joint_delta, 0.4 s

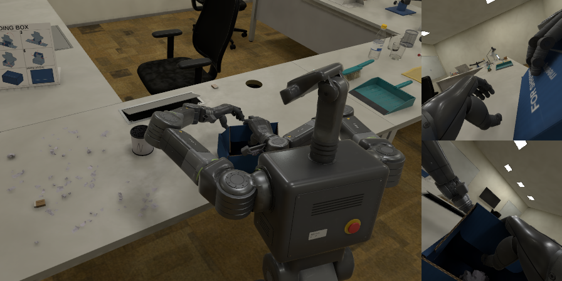R joints 89 17 -97 129 -1 -112 97, 484 -2 139, 65 -1 -76, 76 -1 65, 47, tips 15 15 125, 21 78 125, 4 77 125, -12 76 122, -27 80 109. L joints 101 25 -117 64 14 41 95, 615 -9 89, -10 -63 -77, -43 73 -53, 47, tips 15 -16 124, 21 -78 125, 4 -78 125, -12 -78 122, -28 -81 109. Torso joints 178. Base. Camera -522 505 963, 74 -27 -61, -29 -95 6

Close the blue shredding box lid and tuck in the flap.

R510509499478508532506501t500499500i500501500m500501500r500500500l500501500 Lt500500500m500500500r500500500l500500500 B500500500
